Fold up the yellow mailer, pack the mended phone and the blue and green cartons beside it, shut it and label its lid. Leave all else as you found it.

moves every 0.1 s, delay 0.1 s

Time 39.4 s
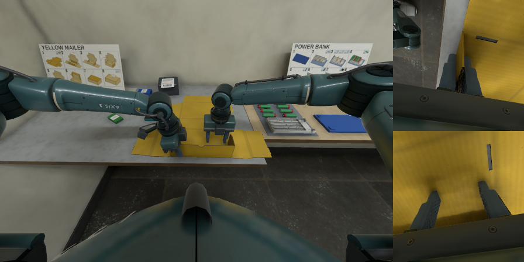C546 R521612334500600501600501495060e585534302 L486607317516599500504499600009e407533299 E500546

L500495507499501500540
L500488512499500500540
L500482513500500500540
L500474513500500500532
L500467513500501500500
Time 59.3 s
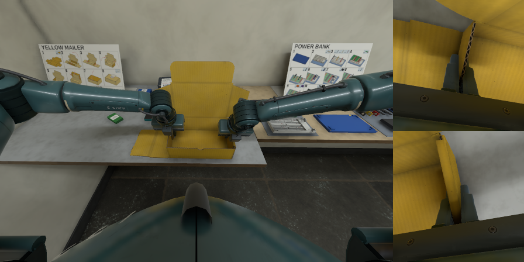C546 R534607337501590544600500496009e599527293 L476607343501594533600500496002e408536300 E500546

R500519502
R501526502499501500507
R503528501499501501500
R503524501
hold
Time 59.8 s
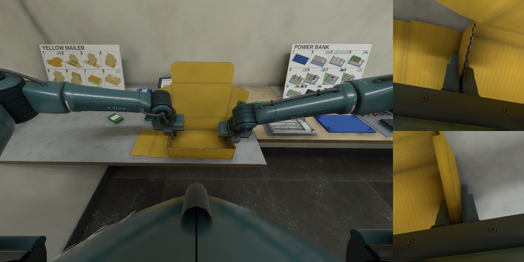C546 R534611338501590543600501496010e599529294 L476608344501594533600500496002e408536301 E500546

hold
hold
hold
hold
hold
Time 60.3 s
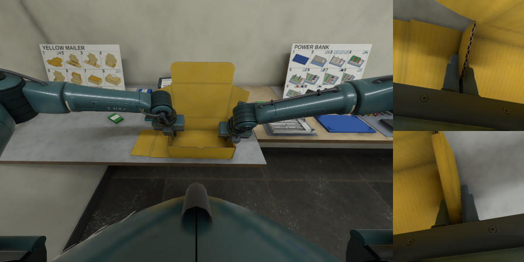C546 R534611337501591542600501496009e599529294 L476608344501594533600500496002e408536301 E500546

L500502502499500500500
hold
hold
hold
R501513502501500497505 L501502502500500500528
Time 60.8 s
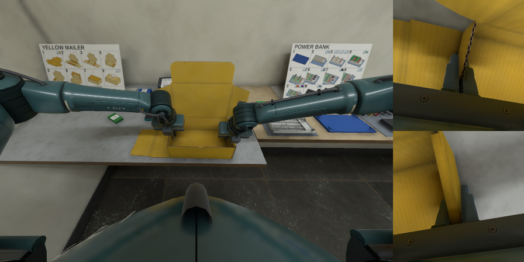C546 R534611337500591542600501496009e599529294 L476608343501594533600500496002e408536300 E500546

R500507502501500495500
R500506502 L500501500498500501500
L500498498496500501500
L500494499
L499489500498500500500
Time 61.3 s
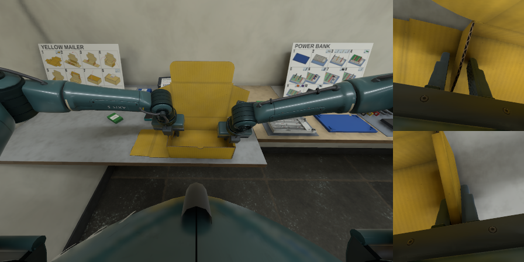C546 R534611337502591541600499497009e598529294 L476607342500595530600501496030e408535300 E500546

L498474497498500500500
L496459494498500499500
L485457490500500499500
L476464490502500500500
L481480494502500500500
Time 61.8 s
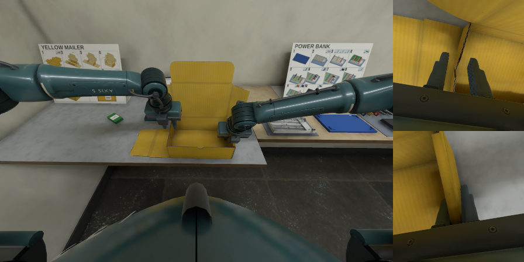C546 R534611337502591541600499497009e598529294 L470588338501595530600500496030e400527294 E500546

L493494499
hold
hold
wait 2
L500502501
L499502501
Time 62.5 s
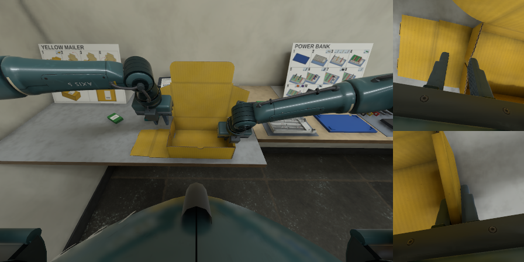C546 R534611337502591541600499497009e598529294 L468586338501595531600500496030e399526293 E500546

hold
hold
L500501501
hold
L489498502501500498495
L469493503502499493500
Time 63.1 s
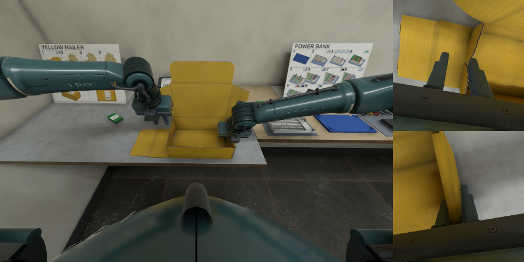C546 R534611337502591541600499497009e598529294 L465586338503595531600498496026e396526292 E500546

R500506502502501500500 L454490503502499489500
R501506502502501504500 L450489503502500489495
R501506502502501509500 L451490504503500489500e463508453
R501506502502501512500 L451493504503500488495
R501506502502501513500 L457505503502499488500
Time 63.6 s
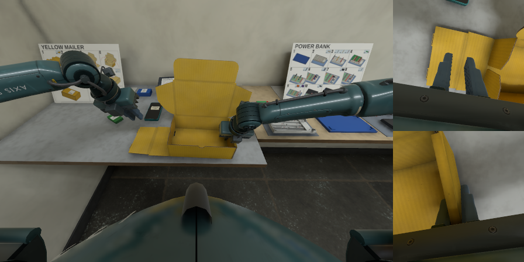C546 R534611337492591542599510497009e604531291 L441580340522591536597478496015e375532268 E500546

R500506502502500512500 L469522502500499489495
R500506502502500509500 L481534502500500490500
R500506502502501505500 L488540501500500490497
L499533501500500491500
L516518500500500493497
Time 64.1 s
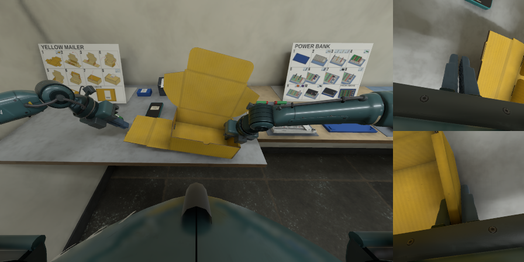C546 R535610337480589542597523497009e610533286 L431596341539585536591460496004e370540258 E500546

R499506502502501498500 L526505500500500495500
R499506502502501494500e487497510 L526499500499500497500
R499506502502501489500 L525495500499500497500
R499506502501500487500 L527493499499500495500e505496510
R498506502502500489500 L530491499500500492500
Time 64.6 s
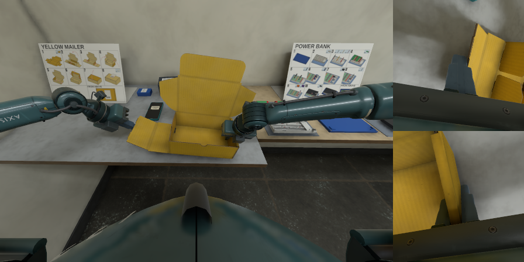C546 R535611337497591541600505496009e603530291 L445595340547581536587451497000e372540263 E500546

R498506502502500490500 L528487499500500489500
R499506501502500493500 L521488499499500490500
R499506501502500496500 L512494500
hold
hold
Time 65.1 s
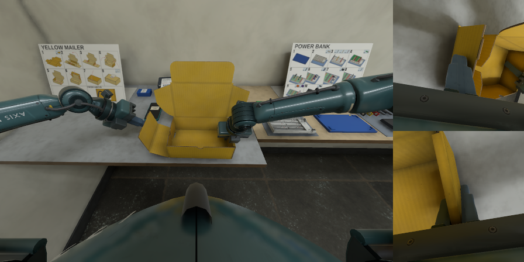C546 R534611337502591541600499497009e598529294 L452591340555576535582442497000e373540265 E500546

R500506501
L502502500500500499540
L505503500500500498540
L507504500500500498540
L508504500500501498540
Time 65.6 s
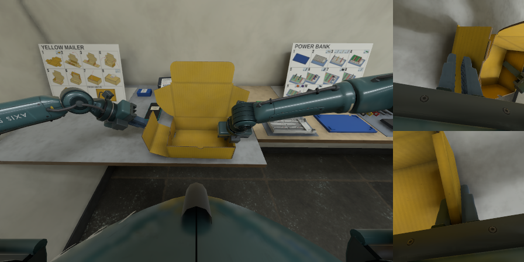C546 R534611337502591541600499497009e598529294 L454591340556574536580440497019e373541265 E500546

L508504501500500497540
L508504501499500497534
L508503501500500497500
L509503500500500498500
L512503500500500498500
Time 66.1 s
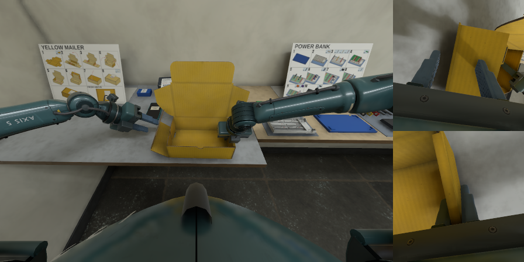C546 R534611337502591541600499497009e598529294 L458593340560571536577436497062e374542267 E500546

L517504500
L523503500
L529501500e512496521
L532501500500500502500e515493524
L533502500500500504500
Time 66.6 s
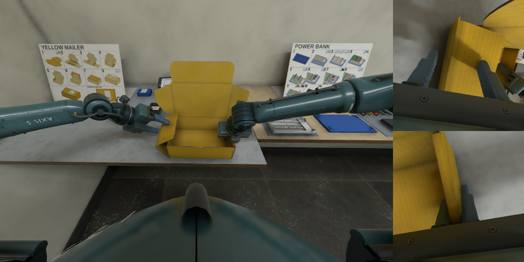C546 R534611337502591541600499497009e598529294 L471593339560571536577436497062e379541275 E500546

L529505499501500510500
L522509499502499519500
L513514499503499526500
L505520501504499530500
L494523502504499531500e539486529
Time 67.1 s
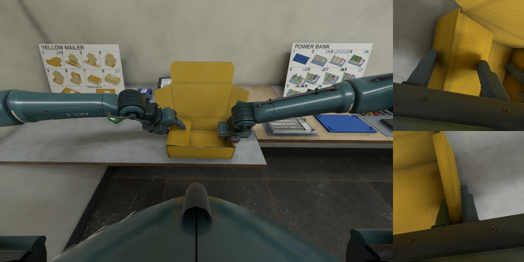C546 R534611337502591541600499497009e598529294 L481599339531586541595468496062e395535292 E500546

L482523502503499530500e535487522
L479518501501499523500
L488510501500500512500
hold
hold
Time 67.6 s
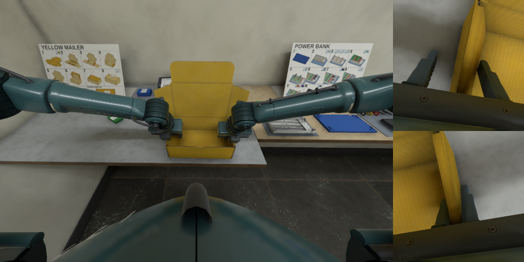C546 R534611337502591541600499497009e598529294 L475606339501590544600500496062e406532298 E500546

hold
L500501500500500500460
L500501500500500500460
L500501500499500500460
L499500501499500500460
L498501501500500500460
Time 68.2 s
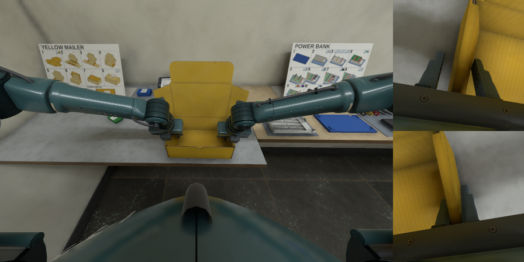C546 R533611337502591541600499497009e598529294 L476606339502590543600499496035e406532298 E500546

L496501501500499501465
hold
hold
hold
hold
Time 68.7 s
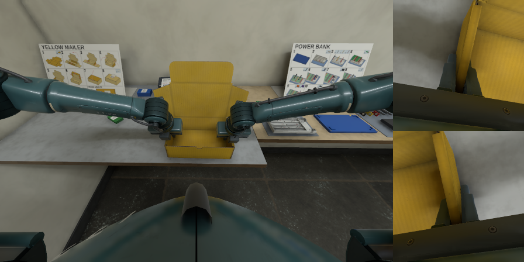C546 R533611337502591541600499497009e598529295 L475605339501590544600500497009e406531298 E500546

L500512500500501500497
L498521501
L496528501
L495533500
L495531500
